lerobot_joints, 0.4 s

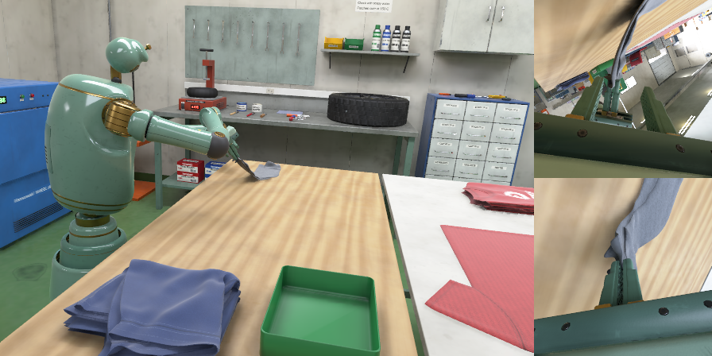R joints 85 21 -74 106 81 -116 20, 581 -49 111, 57 2 -82, 82 7 57, 3. L joints 66 34 -54 73 147 -68 82, 611 75 108, 8 -96 -26, 77 -10 63, 50. Torso joints 231. Base. Camera -97 -1660 525, 44 85 -28, 89 -45 5
{"right_j1.pos": 85.0, "right_j2.pos": 21.0, "right_j3.pos": -74.3, "right_j4.pos": 105.7, "right_j5.pos": 80.6, "right_j6.pos": -115.6, "right_j7.pos": 19.8, "right_grip.pos": 3, "left_j1.pos": 66.4, "left_j2.pos": 33.5, "left_j3.pos": -53.9, "left_j4.pos": 73.3, "left_j5.pos": 146.8, "left_j6.pos": -68.4, "left_j7.pos": 82.0, "left_grip.pos": 46, "t1.pos": 231.4, "forward.pos": 0.0, "left.pos": 0.0, "turn_left.pos": 0.0}

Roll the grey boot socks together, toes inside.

{"right_j1.pos": 85.0, "right_j2.pos": 21.0, "right_j3.pos": -74.3, "right_j4.pos": 105.7, "right_j5.pos": 80.5, "right_j6.pos": -115.6, "right_j7.pos": 19.9, "right_grip.pos": 0, "left_j1.pos": 65.4, "left_j2.pos": 30.7, "left_j3.pos": -55.1, "left_j4.pos": 74.6, "left_j5.pos": 142.9, "left_j6.pos": -64.0, "left_j7.pos": 81.8, "left_grip.pos": 46, "t1.pos": 231.4, "forward.pos": -0.1, "left.pos": -0.1, "turn_left.pos": 0.0}
